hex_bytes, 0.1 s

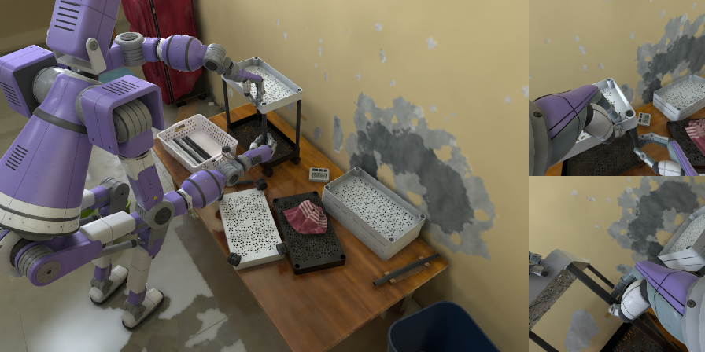R -24 953 1196, 16 5 99, 98 -11 -15, 10, tips 14 33 124, 22 59 125, 4 57 124, -12 54 120. L -45 818 1226, 21 94 -27, -87 5 -50, 0, tips 15 -37 124, 21 -49 125, 3 -49 124, -11 -48 120. Base. Camera 1164, -2 69 72, 100 3 0

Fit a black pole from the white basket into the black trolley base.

7E17FD7FE800800800FFF7F77F480D8008008008008008008008008007FE80181F800800800FFF800800800800800800800800800800800800800800800
